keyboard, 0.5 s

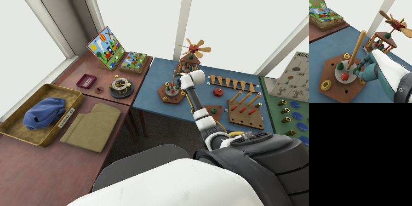R 166 629 566, -25 97 5, 10 -2 99, 2, tips 15 35 124, 16 59 125, 6 45 63, -10 43 56, -22 42 51. Base. Camera 732, 0 83 55, 100 0 0

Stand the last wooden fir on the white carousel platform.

> a3 f1 w1 x2
